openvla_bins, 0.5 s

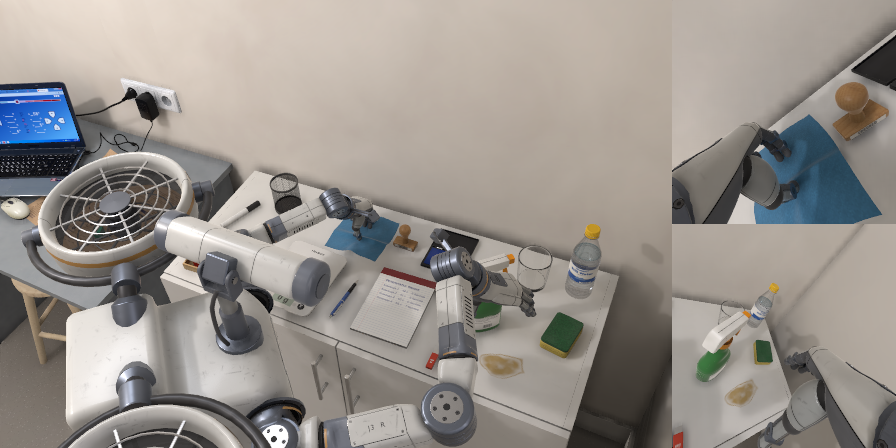R 318 174 1307, 10 71 70, 95 -27 14, 96, tips 15 -12 123, 21 106 124, 4 106 125, -13 107 122, -28 104 102. L 76 16 1811, 11 69 72, -47 67 -57, 34, tips 15 -21 124, 24 -70 125, 6 -70 125, -10 -40 65, -21 -40 59. Camera 1303, -10 -71 -70

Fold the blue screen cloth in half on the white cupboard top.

128 128 128 128 128 128 255 128 128 128 128 128 128 128 128 128 128 128 128 128 128 128 129 125 130 129 128 128 6 129 118 126 128 135 127 127 135 126 128 128 125 128 128 126
